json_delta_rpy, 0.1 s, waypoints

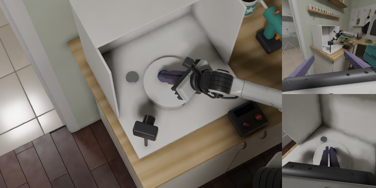R 416 -554 943, 68 -22 -70, -37 -93 -7, 6. L 443 74 1085, -3 -98 -18, -99 0 15, 128. Camera 267 66 2315, 14 -36 -92, -95 -30 -2

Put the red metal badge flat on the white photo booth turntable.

{"right": {"position": {"x": 17.0, "y": -0.5, "z": 7.3}, "rotation": {"roll": 8.0, "pitch": -1.8, "yaw": 1.1}, "grip": 0.29}, "left": {"position": {"x": -0.1, "y": -0.1, "z": 0.0}}}
